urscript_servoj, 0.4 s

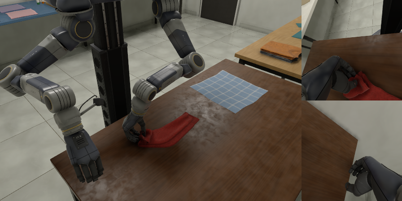R joints 89 60 -88 103 53 -62 13, 465 -382 252, 0 0 -100, 100 0 0, 28, tips 15 25 124, 21 69 125, 4 68 125, -12 69 122, -28 71 109. L joints -13 50 -70 70 59 -83 -58, 337 -128 148, 25 27 -93, 63 68 37, 10, tips 14 -32 124, 21 -56 126, 4 -58 125, -13 -54 122, -28 -58 109. Torso joints 610. Base. Camera 927 -499 835, -65 47 -59, 60 80 -1
servoj([1.5581, 1.0496, -1.5436, 1.7994, 0.9239, -1.0755, 0.2255]) # right
rq_move(180) # right
set_thumb([0.015, 0.025, 0.124]) # right
set_index([0.021, 0.069, 0.125]) # right
set_middle([0.004, 0.068, 0.125]) # right
set_ring([-0.012, 0.069, 0.122]) # right
set_little([-0.028, 0.071, 0.109]) # right
servoj([-0.2241, 0.8740, -1.2294, 1.2220, 1.0361, -1.4480, -1.0192]) # left
rq_move(229) # left
set_thumb([0.014, -0.032, 0.124]) # left
set_index([0.021, -0.056, 0.126]) # left
set_middle([0.004, -0.058, 0.125]) # left
set_ring([-0.013, -0.054, 0.122]) # left
set_little([-0.028, -0.058, 0.109]) # left
set_torso([0.610])
set_base([0.000, 0.000, 0.0000])

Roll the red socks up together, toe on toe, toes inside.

servoj([1.5564, 1.0504, -1.5428, 1.7987, 0.9243, -1.0762, 0.2262]) # right
rq_move(179) # right
servoj([-0.2296, 0.8782, -1.2384, 1.2146, 1.0227, -1.4532, -1.0129]) # left
rq_move(255) # left
set_thumb([0.015, -0.034, 0.125]) # left
set_index([0.021, -0.047, 0.124]) # left
set_middle([0.004, -0.051, 0.125]) # left
set_ring([-0.013, -0.047, 0.122]) # left
set_little([-0.028, -0.050, 0.109]) # left
set_base([0.000, 0.000, 0.0001])
